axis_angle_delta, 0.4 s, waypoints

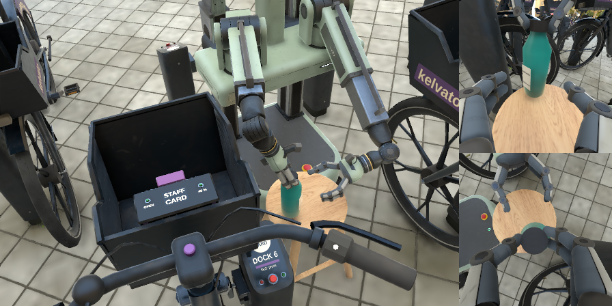R 496 -216 668, 15 41 -90, 94 -35 0, 32, tips 0 -28 145, 12 20 146, -12 23 146. L 510 -119 592, -14 -95 -26, -99 15 0, 92, tips 0 55 145, 12 -54 147, -12 -54 147. Camera 1163 -641 1639, -64 22 -73, 40 91 -8

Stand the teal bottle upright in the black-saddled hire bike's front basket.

right position: 0.0 0.0 3.0; gripper: 1.7; thumb: 0.0 2.4 -0.9; index: 0.0 -1.8 -0.7; middle: 0.0 -2.0 -0.7
left position: 0.0 0.0 2.9; rotation: -0.16 -0.12 -0.98 0.4; gripper: 9.3; thumb: 0.0 0.0 0.0; index: 0.0 0.0 0.0; middle: 0.0 -0.1 0.0
